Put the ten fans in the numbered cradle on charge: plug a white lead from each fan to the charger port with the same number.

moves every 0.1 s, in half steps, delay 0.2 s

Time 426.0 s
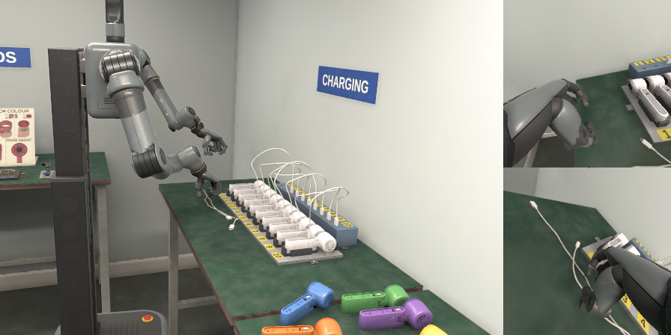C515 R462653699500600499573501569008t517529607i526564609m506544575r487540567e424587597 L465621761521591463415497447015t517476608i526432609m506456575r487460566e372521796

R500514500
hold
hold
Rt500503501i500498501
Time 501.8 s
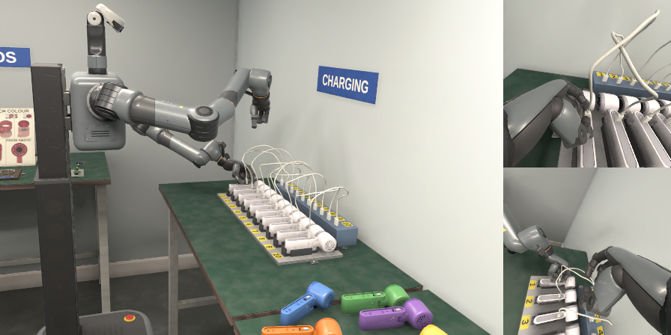C515 R507577700492600499522503598006t517530607i525562609m506544575r487540567e465558605 L502640722535567435416492446000t516465606i524448609m506455564r486457557e382590774

L496518502503498494500
L496512502t503485494i499514490
L498510502500500502500
L498510500
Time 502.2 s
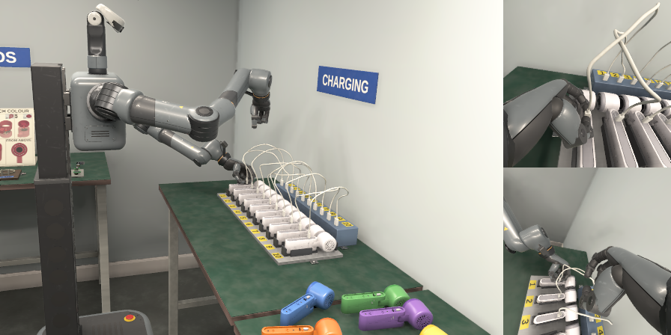C515 R507577700492600499522503598006t517530607i525562609m506544575r487540567e465558605 L502640722534568435417490446000t517465606i524448609m506455564r486457557e383589774

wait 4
L498506500t502491496i500509494
L500504500t500498499i500502499
L500502500t500501500i500499500
Lt500502500i500498500
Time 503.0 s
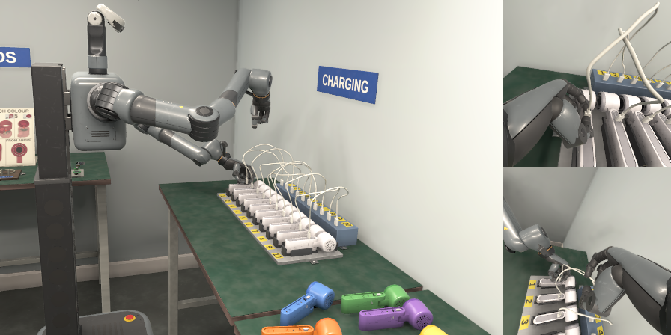C515 R508577700492600499522503598006t517530607i525562609m506544575r487540567e465558605 L502640722533568435417489446000t517465607i524448609m506455564r486457557e383588775

L498500500508502503500t500502500i500497500e508488505
L498498500517502507500t500503500i500497500
L500494500525502508500t500508501i501489500m500501503r500501503
L500492500531504511500t500508501m500501507r500502506e531466505
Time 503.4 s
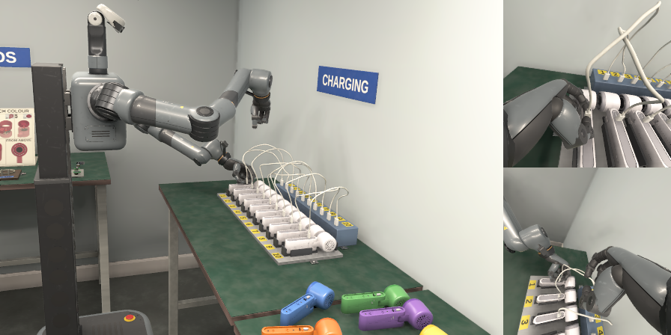C515 R508577700492600498522503598006t517530607i525562609m506544575r487540567e466558605 L502640723532571437417490446000t517467606i525445609m506455564r486457557e385586775

L498490500533504511500t501504501m500502507r500503507e534464503
L498492498531504511500m500500506r500501506
L498494498525502508500t500499500m500500505r500500504
L500496500514502505500t500499500m500499504r500500503
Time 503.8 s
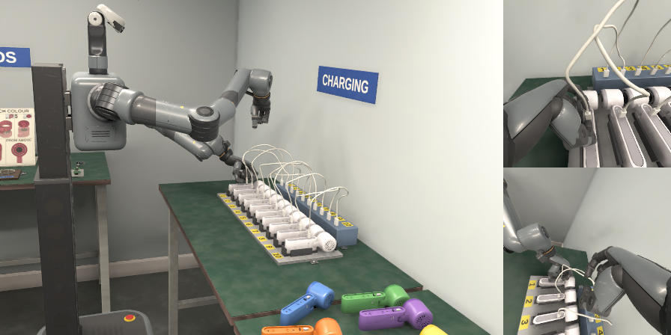C515 R508577700492600499522503598006t517530607i525562609m506544575r487540567e466558605 L501639723526584452416495446011t517474607i526435609m506457569r487459562e390581776

L500500500506502503500
L500500500
hold
hold
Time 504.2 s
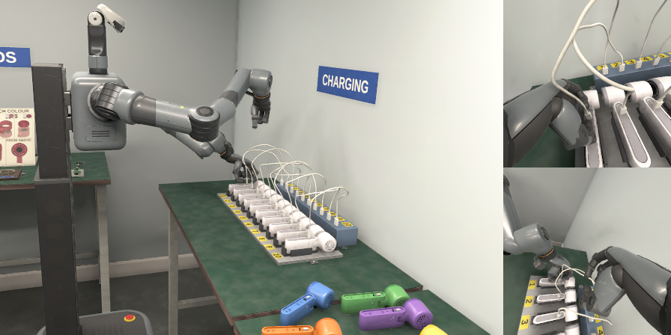C515 R508577700492600499522503598006t517530607i525562609m506544575r487540567e465558605 L501639723521590463415498447011t517473608i526435609m506456575r487460566e393578775

hold
L500498500500498498500t500498500i500503500
L500498500498498496500t500496500i500505500
Lt500496500i500505500
Lt500497500i500505500
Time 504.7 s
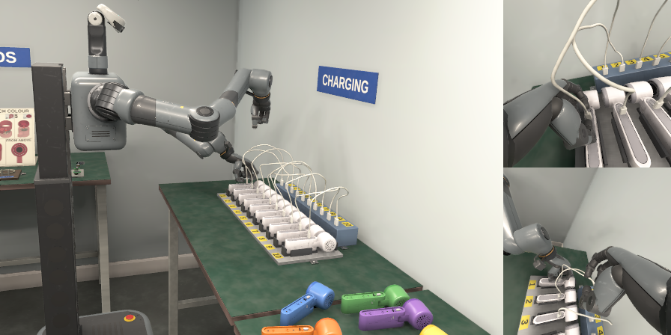C515 R508577700492600499522503598006t517530607i525562609m506544575r487540567e465558605 L501638723522590462416498446008t517471608i525437609m506456575r487460567e393579775

Lt500498500i500505500
Li500505500
Lt500498500i500505500
Lt500497500i500505500
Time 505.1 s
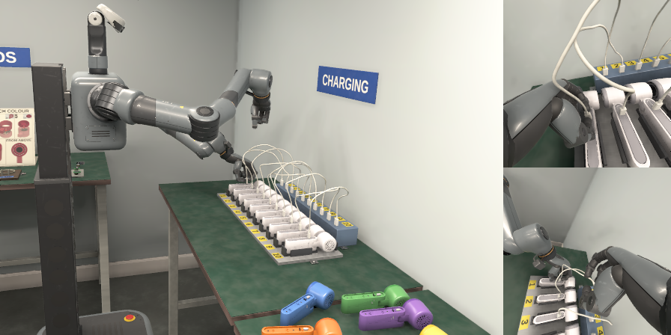C515 R508577700492600499522503598006t517530607i525562609m506544575r487540567e465558605 L501638723523590462416498446002t518468608i525443609m506456575r487460567e393579775

Lt500496500i500505500
Lt500496500i500500499
Lt500497498i500503497
Lt501492495i499509494m500500497r500500498
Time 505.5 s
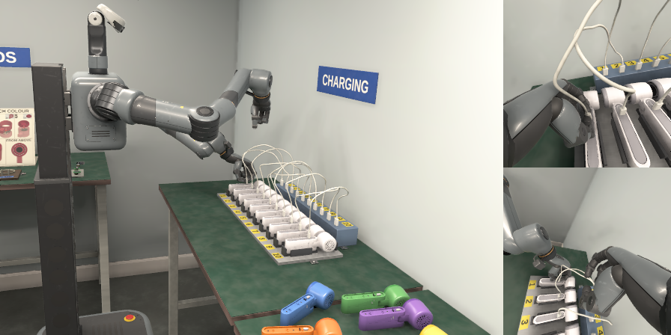C515 R508577700492600499522503598006t517530607i525562609m506544575r487540567e465558605 L501638723523590462416498446000t517466608i524447610m506456575r487460567e393579775

Lt502487492i499515490r500500497
Lt503486492i499515490m500500497
L500500496504500502500t503485492i499515490m500500497r500500497
L500502496508500503500m500500497r500500497
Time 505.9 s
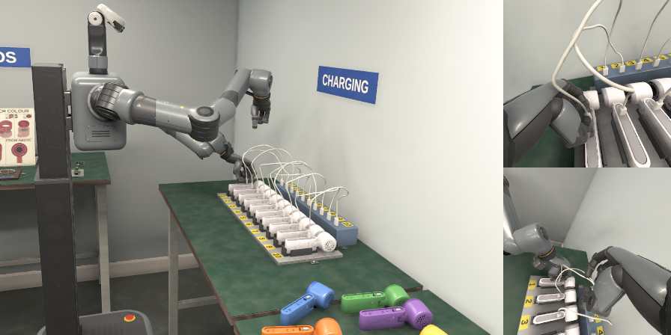C515 R508577700492600499522503598006t517530607i525562609m506544575r487540567e465558605 L501639723523590462416498446000t517465607i524447609m506456572r487460564e393579775

L500504496508500503500m500500497
L500506496508502503500m500500497r500500497
L500508498504504502500
L498512498502506500500m500500497r500500497
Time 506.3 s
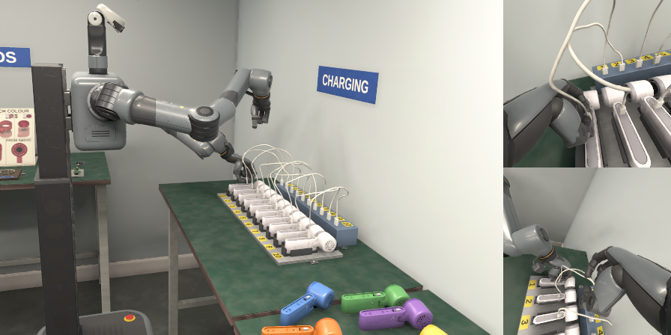C515 R508577700492600499522503598006t517530607i525562609m506544575r487540567e465558605 L501639723521592467416500446000t517464607i524447609m506456569r487460561e394578774

L496514498503502492500
L494516499505496486500m500500497r500499498
L496516498502494498500
L500516500495498514500
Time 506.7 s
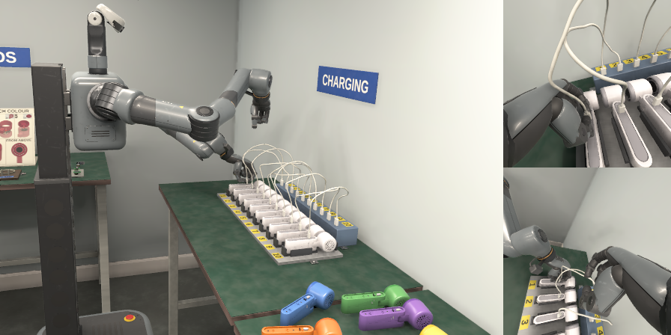C515 R507577700492600499522503598006t517530607i525562609m506544575r487540567e465558605 L501639723526592469415507447000t517464607i524447609m506456565r487460558e393581774

L502514500494500521500m500499499r500499499e522478498
L500514502494500521500
L498514502499500506500
L496514500503500492500
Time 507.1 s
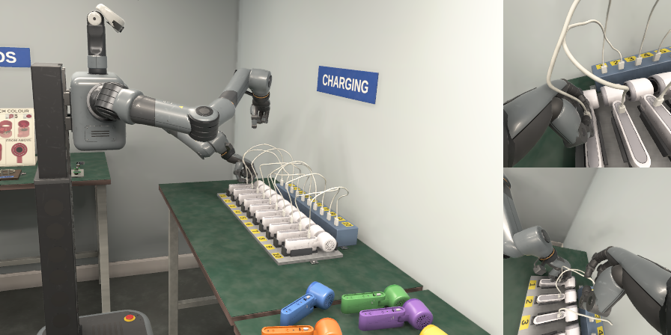C515 R507577700492600499522503598006t517530607i525562609m506544575r487540567e465558605 L501639723518593467415497447000t517464606i524447609m506455564r487459557e395578774

L494514501503500492500
L496514500
L498510498
L498506498
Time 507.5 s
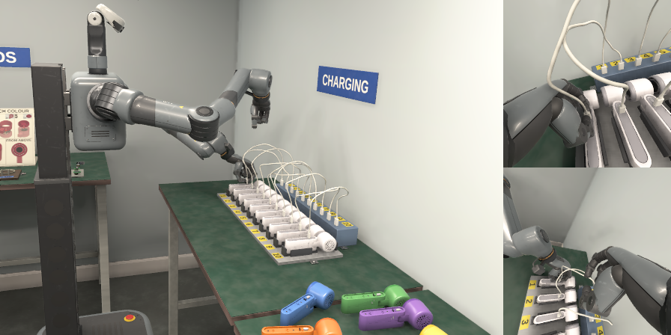C515 R507577700492600499522503598006t517530607i525562609m506544575r487540567e465558605 L501639723521592468415500447000t517464606i524447609m506455563r487458557e395578774

hold
hold
hold
R495498492t500495500i500505500 L500502498t501492497i499509495r500499500
R490498483t500490501i501511500 L500498498t500499500i500501500r500499500
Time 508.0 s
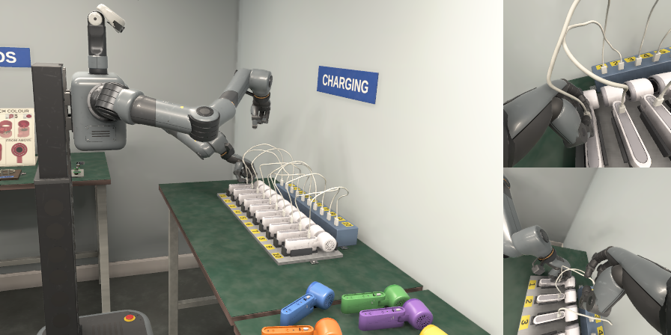C515 R508577700492600499522503598006t517530607i525562609m506544575r487540567e465558605 L501639723520592468415500447000t517464606i524447609m506455563r487458557e395578774

R483498469t500487501i501515500 Lt500501500i500499500r500501500
R474498458t500488502i501513502 L500498500t500502500i500498500r500501500
R470496450t500491502 L495486514t500503500i500498500
R469496446e481498441 L487470533t500503500i500497500
